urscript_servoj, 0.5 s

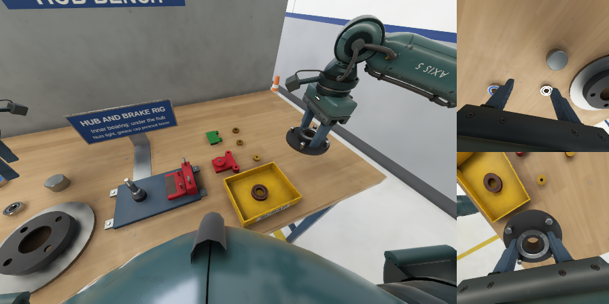R joints 99 59 -82 113 -80 102 -34, 406 -251 147, 1 0 -100, 100 1 1, 54. L joints 98 78 -92 83 85 -103 -46, 412 544 95, -10 11 -99, -77 -64 1, 71. Torso joints 341. Base. Head -5 46. Camera 110 -7 409, 69 -6 -72, -9 -100 0
servoj([1.7269, 1.0246, -1.4261, 1.9797, -1.3883, 1.7846, -0.5981]) # right
rq_move(129) # right
servoj([1.7179, 1.3572, -1.6078, 1.4433, 1.4871, -1.7902, -0.8053]) # left
rq_move(90) # left
set_torso([0.341])
set_base([0.000, 0.000, 0.0000])
set_head([-0.0885, 0.8030])

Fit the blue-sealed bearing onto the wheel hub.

servoj([1.7301, 1.0233, -1.4239, 1.9788, -1.3849, 1.7889, -0.5968]) # right
rq_move(153) # right
servoj([1.6463, 1.2106, -1.5786, 0.8636, 1.3844, -1.6948, -1.2810]) # left
